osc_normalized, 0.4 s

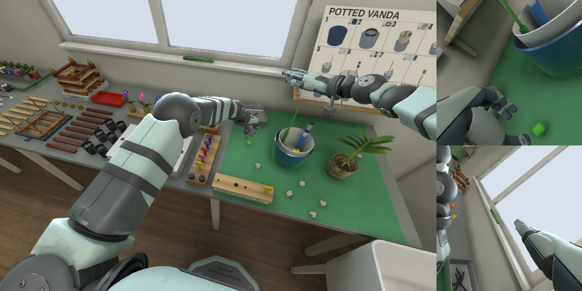R 681 -108 1087, 31 35 -89, 58 67 46, 25, tips 46 87 63, 23 122 80, 4 127 88, -15 121 82. L 666 15 876, -2 -2 -100, -84 54 0, 33, tips 13 -16 104, 20 -62 105, 5 -62 105, -8 -34 56. Base. Head 15 51. Camera 129 18 1445, 60 16 -78, 25 -97 0

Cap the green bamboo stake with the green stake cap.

[0.000, 0.000, 0.000, 0.000, 0.000, 0.000, 0.37, 0.000, 0.000, 0.000, 0.000, 0.000, 0.000, 0.000, 0.000, 0.000, 0.000, 0.000, 0.000, 0.000, 0.004, -0.200, 0.041, -0.014, -0.077, 0.35, -0.003, -0.025, 0.002, -0.003, 0.012, 0.004, 0.000, 0.012, 0.000, -0.006, 0.000, 0.000, 0.000, 0.000, 0.000, 0.000, 0.000]
